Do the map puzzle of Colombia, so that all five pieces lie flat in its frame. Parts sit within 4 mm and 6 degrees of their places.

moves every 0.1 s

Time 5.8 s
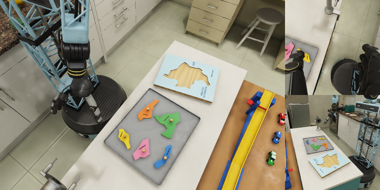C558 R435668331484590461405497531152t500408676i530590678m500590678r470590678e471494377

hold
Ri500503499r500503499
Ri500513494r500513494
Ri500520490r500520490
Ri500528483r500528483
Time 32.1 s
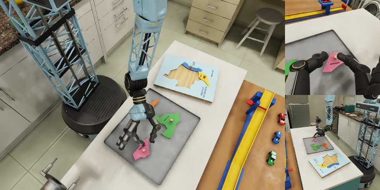C558 R505705312518561423407485466024t500475675i530625657m500523678r470624657e504548383

R486515476
R493516490
R499511498
hold
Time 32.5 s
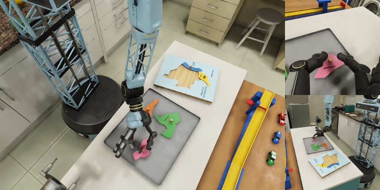C558 R502710307519561423407485466024t500475675i530625657m500523678r470624657e501554378

hold
R499500501
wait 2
R500504501
R500508501
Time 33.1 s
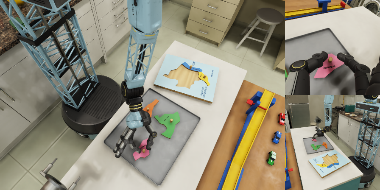C558 R502710307518561423407485466024t500475675i530625657m500523678r470624657e501555378

R499512501
R500511500499500500500
R500510500
R500508500t500501500m500498500
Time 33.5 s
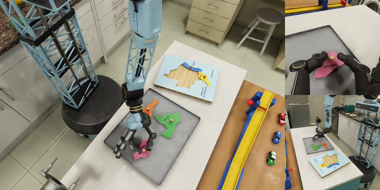C558 R502715308518560422407485466024t500475675i530625657m500523678r470624657e501560378

R500505500t500504500m500495500
R500502500
Rt500504500m500495500
R500500500t500504500m500495500
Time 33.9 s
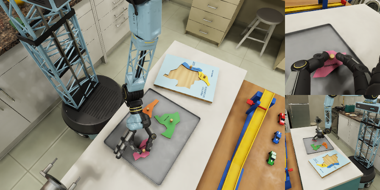C558 R502717308518560422407485466017t500478675i530625657m500519678r470624657e501561378

Rt500504500m500495500
Rt500504500m500495500
Rt500501500m500497499
Rt500504498i500496504m500491496r500497503
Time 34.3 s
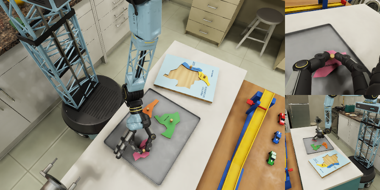C558 R502717308518560422407485466011t500481676i530625657m500515679r470624657e501561378

R500499500t500509496i500493506m500485493r500493506
R500492500t500511496i500493506m500483493r500493506e502493503
R501483502t500511496i500492506r500492506e502483504
R506474510500499500500i500492506r500492506e503474507
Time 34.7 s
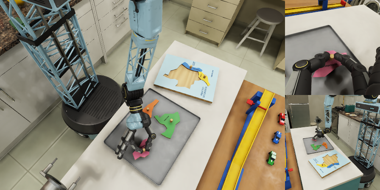C558 R502714308518560422407485466008t500482675i530617663m500513677r470617664e502558378

R512471519500497500500i500492506r500492506e507471514
R520475530500495500500i500492505m500484493r500492505e512474522
R526482539500493500500i500492505r500493505
R529489545500492500500i500492505r500494503
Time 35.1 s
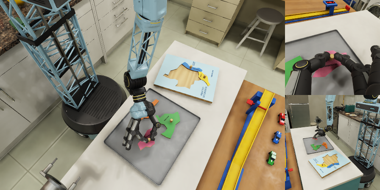C558 R509704319523561424409485460008t500482675i530607670m500513678r470607670e505548386

R530492545500492500500i500492504r500495503
R529496546500493500500r500499501e517494531
R530497546500493500500i500496502r500497502
R530497546500492500500i500495502r500499500
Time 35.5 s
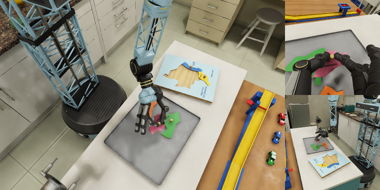C558 R521701338531561427414485451008t500482675i530599674m500513678r470604673e512545398

R530498545500492500500r500502499
R530498545500492500500r500501499
R530499546500492500500e512498531
R530499546500492500500r500502499e511498531
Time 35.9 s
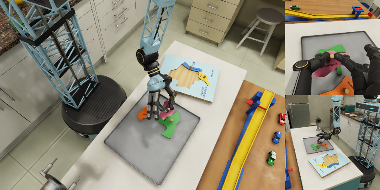C558 R534701357539561431420485442008t500482675i530595676m500513678r470601675e516543409

R529500545500492500500e510499530
R530500545500492500500e509499529
R530501546501492500500e508499529
R530501546501493500500e507500528
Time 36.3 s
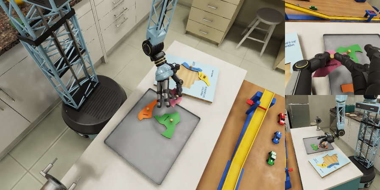C558 R546701375546561436427485433008t500482675i530595676m500513678r470606672e520543422

R530501546500492500500e507501529
R530502545500492499500e507502530
R529503545500492500500
R529504545501492500500
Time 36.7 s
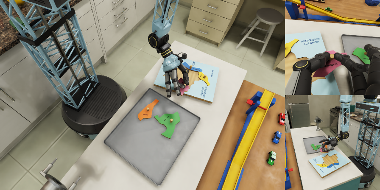C558 R558702394553561441435485426008t500482675i530595676m500513678r470606672e523544434

R529506544500492500500
R525511538500493500500
R520514530500495500500
R512517518
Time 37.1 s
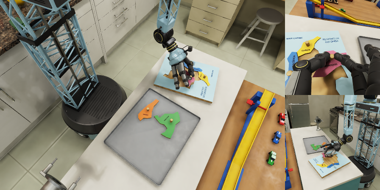C558 R569706410558561446442485420008t500482675i530595676m500513678r470606672e525548443

R505516508501498499500
R501510502
hold
R500500499500500500500
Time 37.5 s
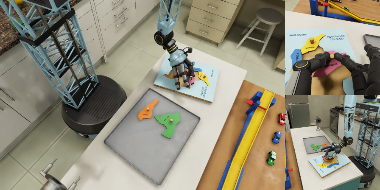C558 R570710412560561448443486419008t500482675i530595676m500513678r470606672e525552443

hold
hold
R499501500500499500500
R498502501500498500500
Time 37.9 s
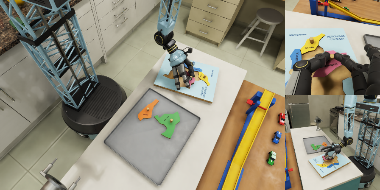C558 R570710412560561448443486419008t500482675i530595676m500513678r470606672e525553443

R499503500500498500500
R500502500
R500502500
R499502500
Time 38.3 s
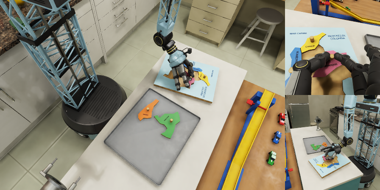C558 R570711412560561449445486418008t500482675i530595676m500513678r470606672e525554443

R499503500
R500503499
R500503500
R500503500
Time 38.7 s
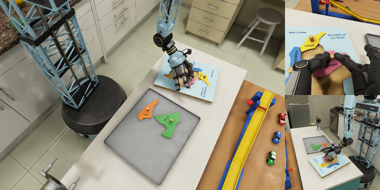C558 R570713412560561449445486418008t500482675i530595676m500513678r470606672e525555443

R500503500
R500502500
R500501499
R500500498
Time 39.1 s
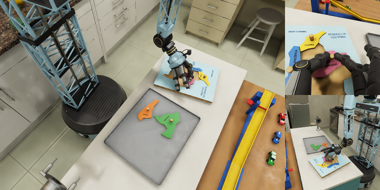C558 R570714412560561449445486418008t500482675i530595676m500513678r470606672e525556442

hold
R500500499500499500500
hold
hold
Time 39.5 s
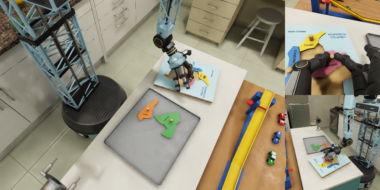C558 R570714412561561449446485417008t500482675i530595676m500513678r470606672e525556442

hold
Rt500505498m500492497r500501499
R500499500t500499500m500499500r500501500
Rm500501500
Rr500501499
Rt500499500m500501500
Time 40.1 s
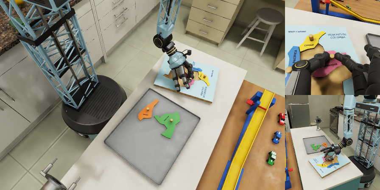C558 R570714412561561449446486417012t500480675i530595676m500515678r470605672e525556442

Rr500499501
Rt500495500i500502499m500505500
Rt500494500i500515492m500507500r500510493
Rt500495500i500517491r500513490
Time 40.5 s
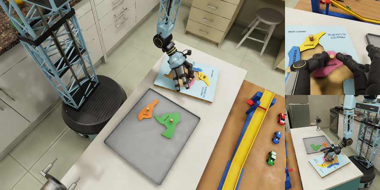C558 R570714412561561449446486417021t500475676i530603672m500520678r470609669e525556442

Rt500498500i500516490r500510492
R500498500i500515489r500507495
R499490499i500513490m500501500r500513489e500491506
R498481496e498480502
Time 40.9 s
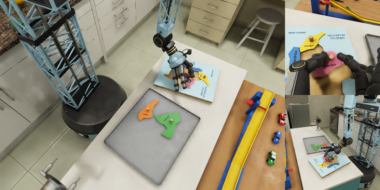C558 R570711411561561449446486417025t500474676i530621660m500523678r470618663e525555443

R493476487500501500500i500505496r500509492
R486477474r500505496
R481481461500502500500r500505496
R477488453
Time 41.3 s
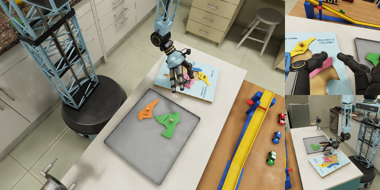C558 R564703400560561448444485418025t500474676i530624657m500523678r470623658e523545437

R475494450500502500500
R474496449e493497466
R474498449500502500500e493500469
R473500450
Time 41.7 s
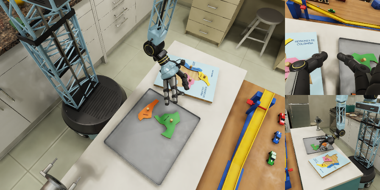C558 R554701379559561447442486420025t500474676i530624657m500523678r470623658e521543422

R474501449500502500500
R474501448500502500500
R474503449499502500500e488505465
R475505452e488508467
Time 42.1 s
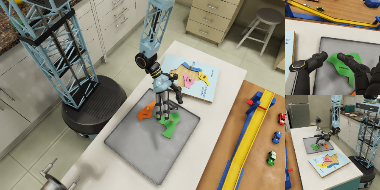C558 R543702359557561445440485421025t500474676i530624657m500523678r470623658e516545407

R479510458500501500500e490512472
R483514466500502500500
R489518480
R496517492
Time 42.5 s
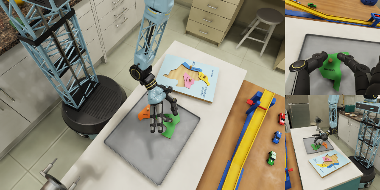C558 R537708347556561444439485422025t500474676i530624657m500523678r470623658e512551397

R499511499
hold
hold
hold
R500504501
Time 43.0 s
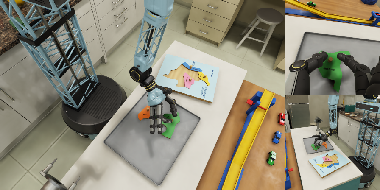C558 R537710347556561444439485422025t500474676i530624657m500523678r470623658e512554397

R500508501
R499512501
R499512500
R500510500
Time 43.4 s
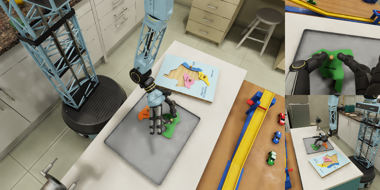C558 R537714347556561444439485422025t500474676i530624657m500523678r470623658e512558396

R500508500t500501500m500498500
R500505500t500505500m500495500
Rm500495500
R500500500t500505500m500495500
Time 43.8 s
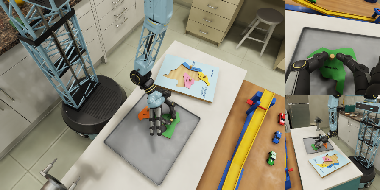C558 R537716347556561444439485422018t500477676i530624657m500519678r470623658e512560396

Rt500505500m500495500
Rt500504500m500495500
Rt500504500m500495500
Rt500501499m500496498
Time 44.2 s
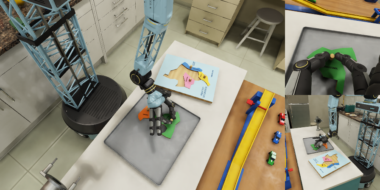C558 R537716347556561444439485422011t500481676i530624657m500515679r470623658e512560396

Rt500505498i500496504m500490496r500499501
R500499500t500510496i500493506m500484493r500495504
R500492500t500511496i500493506m500483493r500491507
R500482501t500512496i500492506r500492507e501482504
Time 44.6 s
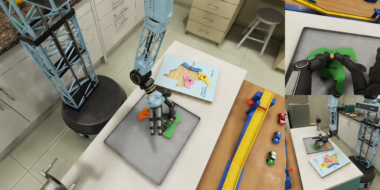C558 R537716347556561444439485422008t500482676i530619662m500513678r470618663e512559396

R502473508501498500500i500492506r500492506e501473507
R504469519501497500500i500492506r500492505
R507473533500495500500i500492505m500483493r500492505
R510480545500494500500i500492505r500492505
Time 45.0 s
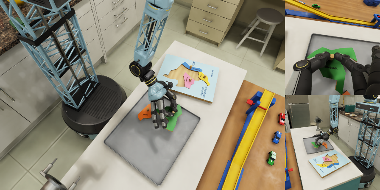C558 R538705352558561446441486420008t500482676i530611668m500514678r470609669e513548400

R512488552500492501500i500494504r500492505e510488528
R512493553500492500500i500493504r500493504e512494532
R512496554500492500500i500496502r500496502
R512498554500492500500
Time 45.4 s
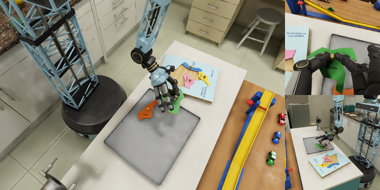C558 R543701376563562454451485414008t500482676i530601674m500514678r470600674e518544412

R512498553500492500500i500498501r500498501
R511499553500492500500e509500531
R511501554500492500500e509501533
R512503555500492500500e508502532
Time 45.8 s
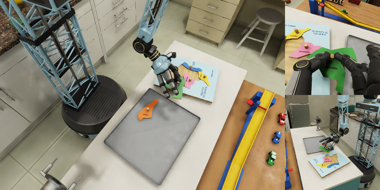C558 R548700395568562460460485410008t500482676i530599675m500514678r470598675e521544425

R512504553501492500500e507503531
R512506551501492500500
R510511544500493500500
R507517534500494500500
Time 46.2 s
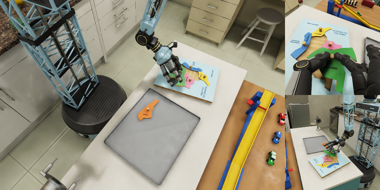C558 R553703419572562468471485405008t500482676i530599675m500514678r470598675e524546437

R503519519
R501517508
R500511501
hold
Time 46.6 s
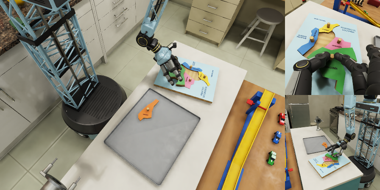C558 R554710424573562471474485405008t500482676i530599675m500514678r470598675e525553439

hold
R499499500
hold
hold
R500502499500499500500
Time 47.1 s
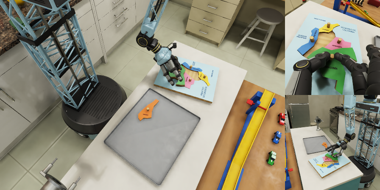C558 R554710424573562471474486405008t500482676i530599675m500514678r470598675e525553439

R500503499
R500504499499499499500
R500503500
R499504500
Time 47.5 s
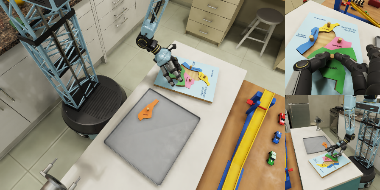C558 R554711424573562471475485404008t500482676i530599675m500514678r470598675e525555439

R500503500
R499504500
R500504500
R499503500
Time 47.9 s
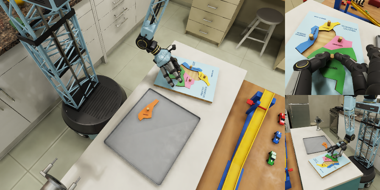C558 R554713424573561471475485404008t500482676i530599675m500514678r470598675e525557439

R499502499
hold
hold
R500500500
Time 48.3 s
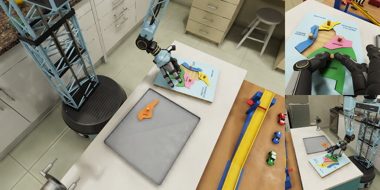C558 R554714423573561471475485404008t500482676i530599675m500514678r470598675e525558439

hold
Rt500509497i500499500m500487495r500499500
Rt500503499m500496499r500499500
R499499500t500499500i500501500m500501500r500501500
Ri500501500r500501500
Rt500499500
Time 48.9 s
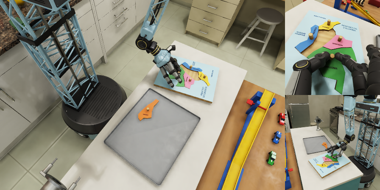C558 R554713423573561471475485404011t500481676i530599675m500516679r470598675e525558439

R500499500t500499500m500500499
Rt500497500m500502500
Rt500493500i500508495m500508500r500509495
Ri500514491r500514491
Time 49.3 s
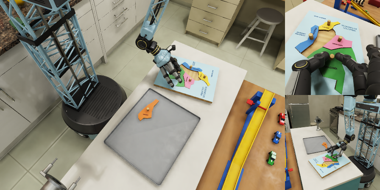C558 R554713423573561471475485404017t500478676i530601674m500518678r470600675e525557439

Rt500497500i500515490m500505500r500515491
R500499500i500515489r500514490e500499502
R499490499i500512490r500512491e500488503
R497480497i500509493r500508493e498481499
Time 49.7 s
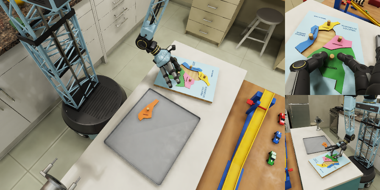C558 R553712423573562471475485404025t500474676i530619662m500523678r470617664e525556439

R490475487500503500500r500508493e497475493
R480478475500505500500i500503498e496479486
R473482464500507500500e495486478
R467489458500508500500r500503497e495494473
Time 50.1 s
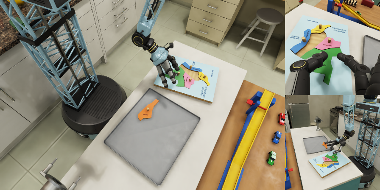C558 R546703415571562467470485406025t500474676i530625657m500523678r470623659e524548434

R465494455500509500500e494501469
R463497454500509500500e494503469
R464498454500509500500r500503497e493505469
R464499454500509500500r500504496e492506468
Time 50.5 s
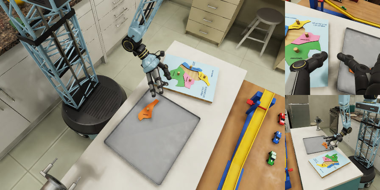C558 R532701396567562459458485410025t500475676i530625657m500523678r470622660e521548421

R465500454500509500500e491507468
R463502454500509500500e490509467
R464503455500509500500e489509467
R465506456499508500500e489512468
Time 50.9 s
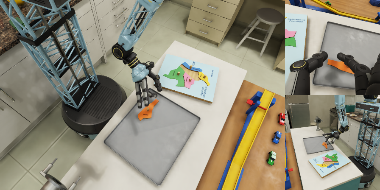C558 R517702377561562451447486416025t500475676i530625657m500523678r470622659e517551408

R469510461499507500500e490515472
R475515468500506500500e491518476
R485518481500504500500
R493517492
